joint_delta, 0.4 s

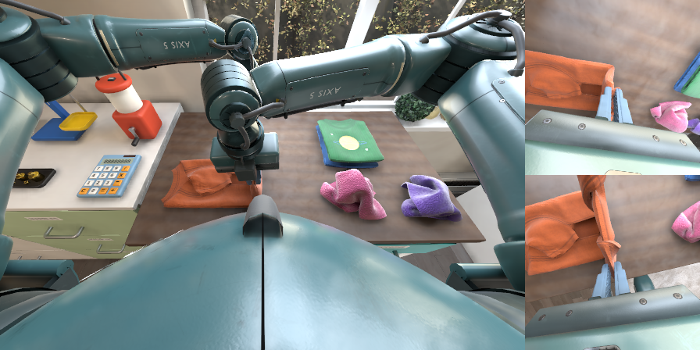R joints 97 9 -91 115 -89 94 105, 321 21 917, 13 -9 -99, 1 -100 9, 9. L joints 100 18 -100 84 -74 82 65, 479 27 914, -7 -9 -99, 2 -100 9, 7. Torso joints 320. Base. Head 0 54. Camera 102 2 1237, 58 0 -81, 0 -100 0

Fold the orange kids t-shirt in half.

R500499500499500500500499 L500500500500500500499501 B500503500
